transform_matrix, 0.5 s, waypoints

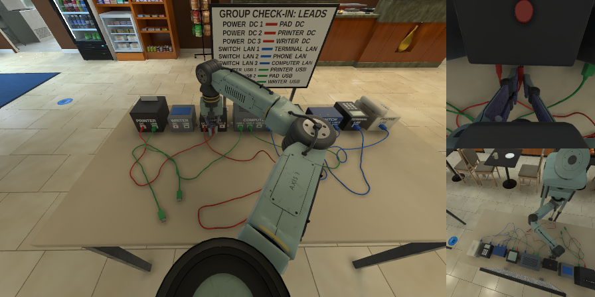R 786 43 847, 3 0 -100, 4 -100 0, 9. Base. Head 0 46. Camera 237 0 1294, 70 0 -72, 0 -100 0
matrix: 0.999 0.036 0.028 0.786 0.036 -0.999 -0.002 0.043 0.028 0.003 -1.000 0.847; gripper: 0.009
base: 0.000 0.000 0.000
head: -0.001 0.801

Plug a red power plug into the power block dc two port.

matrix: 0.999 0.037 0.030 0.798 0.037 -0.999 -0.002 0.043 0.030 0.003 -1.000 0.847; gripper: 0.000
head: 0.001 0.801
